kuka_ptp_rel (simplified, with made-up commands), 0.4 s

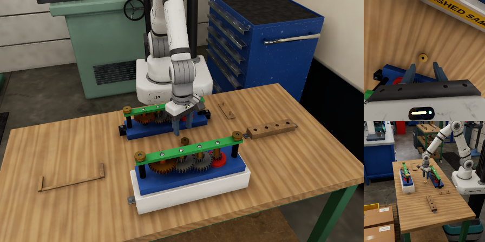R joints -5 20 123 0 37 -30, 483 37 67, 0 0 -100, 58 -81 0, 46. Torso joints 479. Base. Camera 1248 -50 724, -77 9 -63, 12 99 -1

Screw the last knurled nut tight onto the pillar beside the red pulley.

PTP_REL {A1 -0.94, A2 2.74, A3 -0.09, A4 -0.08, A5 -2.59, A6 0.83}
